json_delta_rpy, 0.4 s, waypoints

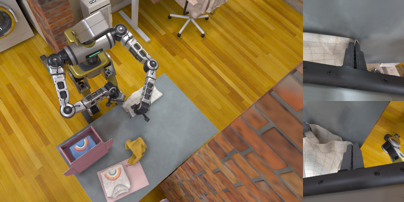R 360 22 16, 22 20 -96, -71 -64 -30, 1. L 470 41 24, -33 -20 -92, 5 -98 20, 2. Base. Camera 971 -295 1546, -30 30 -90, 57 82 8

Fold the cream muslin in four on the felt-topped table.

{"right": {"position": {"x": -9.6, "y": -1.9, "z": 9.5}, "rotation": {"roll": 6.3, "pitch": -6.8, "yaw": -0.4}, "grip": 0.00}, "left": {"position": {"x": -0.4, "y": 0.3, "z": 0.0}, "grip": 0.04}, "base": {"forward": 0.1, "left": 0.0, "turn_left": 0.0}}
